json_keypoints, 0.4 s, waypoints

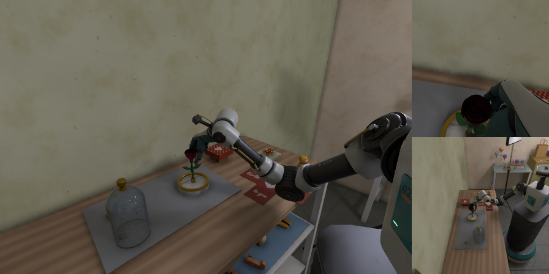R 571 -396 147, 31 25 -92, 64 -77 1, 30, tips 16 15 124, 15 78 125, 6 44 77, -10 41 64, -21 39 59. Base. Camera 321 293 540, 25 -89 -38, -97 -26 -3
{"arm": {"points": [533.7, -426.5, 256.6, 555.2, -376.7, 146.6, 587.2, -415.5, 146.9], "thumb": [15.6, 15.3, 124.3], "index": [15.4, 77.7, 125.1], "middle": [5.7, 43.6, 77.5], "ring": [-9.9, 41.0, 63.9], "little": [-21.2, 38.9, 58.8]}, "base": [0.0, 0.0, 0.000]}

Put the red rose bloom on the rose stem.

{"arm": {"points": [535.0, -426.4, 280.6, 556.3, -376.6, 170.6, 588.7, -415.7, 170.8], "thumb": [16.1, 15.5, 124.6], "index": [15.3, 78.1, 125.1], "middle": [5.7, 44.6, 81.5], "ring": [-9.9, 40.6, 65.8], "little": [-20.9, 38.9, 59.2]}}
